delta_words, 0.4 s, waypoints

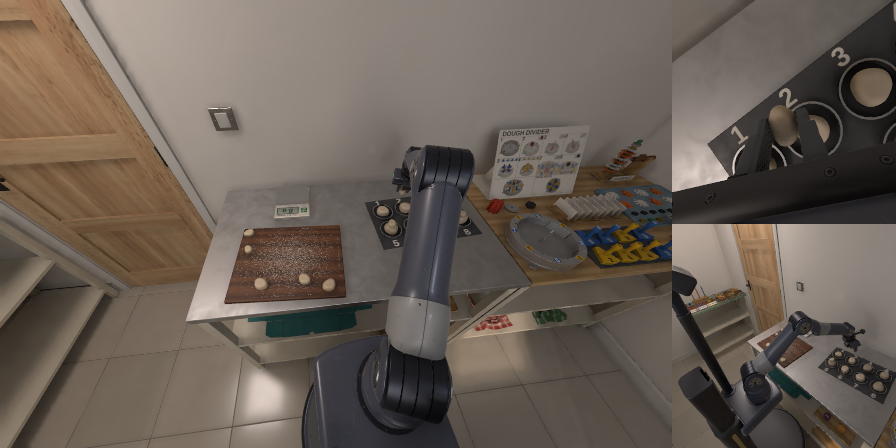R 282 604 738, 8 91 41, 98 0 -18, 28. Base. Head -10 48. Camera 707, 0 74 67, 100 0 0

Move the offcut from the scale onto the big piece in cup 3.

R right 96 down 7 near 4 cw 11 close 1 B500500500
